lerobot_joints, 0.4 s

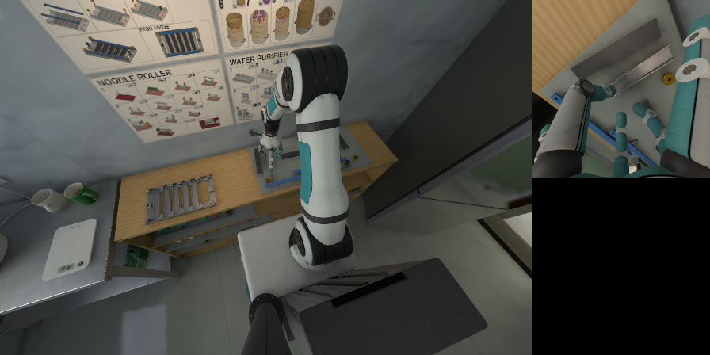R joints 3 34 109 0 37 86, 563 -29 889, 0 0 -100, 1 -100 0, 38, tips 0 -27 147, 112 -37 130, 16 22 147, -16 22 147, -113 -37 129. Torso joints 701. Base. Camera 7 167 1631, 49 -15 -86, -30 -96 0
{"j1.pos": 3.5, "j2.pos": 33.7, "j3.pos": 109.1, "j4.pos": 0.3, "j5.pos": 37.3, "j6.pos": 86.0, "grip.pos": 24, "thumb_x.pos": 0.0, "thumb_y.pos": -27.0, "thumb_z.pos": 146.6, "index_x.pos": 112.4, "index_y.pos": -36.5, "index_z.pos": 129.5, "middle_x.pos": 16.1, "middle_y.pos": 22.0, "middle_z.pos": 147.0, "ring_x.pos": -15.7, "ring_y.pos": 21.9, "ring_z.pos": 146.7, "little_x.pos": -112.7, "little_y.pos": -36.6, "little_z.pos": 129.0, "t1.pos": 700.7, "forward.pos": 0.0, "left.pos": 0.0, "turn_left.pos": 0.0}

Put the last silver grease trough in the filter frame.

{"j1.pos": 3.4, "j2.pos": 35.8, "j3.pos": 108.6, "j4.pos": 0.2, "j5.pos": 35.9, "j6.pos": 86.1, "grip.pos": 24, "thumb_x.pos": 0.0, "thumb_y.pos": -27.1, "thumb_z.pos": 146.6, "index_x.pos": 112.3, "index_y.pos": -36.6, "index_z.pos": 129.6, "middle_x.pos": 16.0, "middle_y.pos": 21.9, "middle_z.pos": 147.0, "ring_x.pos": -15.7, "ring_y.pos": 22.0, "ring_z.pos": 146.7, "little_x.pos": -112.8, "little_y.pos": -36.6, "little_z.pos": 128.9, "t1.pos": 700.7, "forward.pos": 0.1, "left.pos": 0.0, "turn_left.pos": 0.0}
